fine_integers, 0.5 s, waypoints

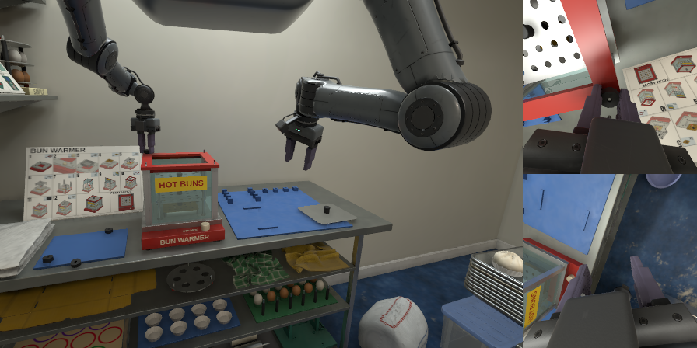R 295 -226 319, 34 0 -94, -67 -70 -24, 56. L 615 295 283, 0 0 -100, 20 98 0, 24. Base. Camera -511 -21 482, 96 -12 -25, -11 -99 5
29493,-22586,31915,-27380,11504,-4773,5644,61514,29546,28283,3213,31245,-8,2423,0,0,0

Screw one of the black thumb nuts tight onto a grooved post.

29496,-22590,31911,-27379,11508,-4772,5645,61515,29546,28283,13998,28130,-8,3423,-4,-21,3
